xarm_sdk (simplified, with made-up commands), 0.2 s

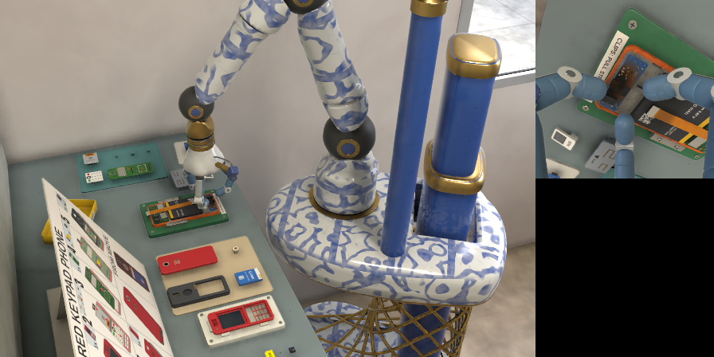R 365 58 32, -5 -2 -100, 85 52 -5, 34, tips 0 -25 132, 22 13 132, -21 12 132. Base. Camera -25 1240 1000, 17 -79 -59, -98 -21 0
arm.set_servo_cartesian([365.0, 58.2, 31.6, -177.2, -0.4, 121.3])
arm.set_gripper_position(203)
arm.move_thumb(0.0, -25.2, 132.4)
arm.move_index(21.7, 12.5, 132.4)
arm.move_middle(-21.3, 12.2, 132.4)
base.move(0.0, 0.0, 0.0)

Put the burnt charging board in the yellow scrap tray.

arm.set_servo_cartesian([365.1, 58.3, 22.4, -177.1, -0.4, 121.3])
arm.set_gripper_position(202)
arm.move_thumb(0.0, -24.6, 132.1)
arm.move_index(21.1, 12.0, 132.3)
arm.move_middle(-21.4, 12.2, 132.3)
base.move(0.0, -0.1, 0.0)
